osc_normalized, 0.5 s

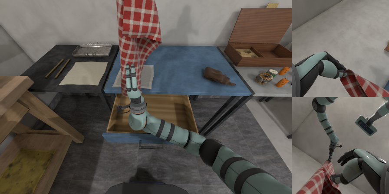R 483 67 1063, 79 14 60, -59 -11 80, 39, tips 13 13 104, 18 65 105, 3 66 105. L 586 62 1382, 70 -25 -67, -63 23 -74, 0, tips 13 -32 106, 18 -42 105, 4 -42 106. Base. Head 2 38. Camera 191 4 1284, 64 3 -77, 3 -100 -1

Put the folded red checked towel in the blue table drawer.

[0.362, -0.143, 0.293, 0.057, -0.260, 0.102, 0.03, 0.000, 0.000, 0.000, 0.000, 0.000, 0.000, 0.000, 0.000, 0.000, 0.002, 0.000, -0.001, 0.000, 0.000, 0.000, 1.00, 0.000, 0.000, 0.000, 0.000, 0.000, 0.000, 0.000, 0.000, 0.000, 0.000, 0.000, 0.000, 0.000, 0.000]
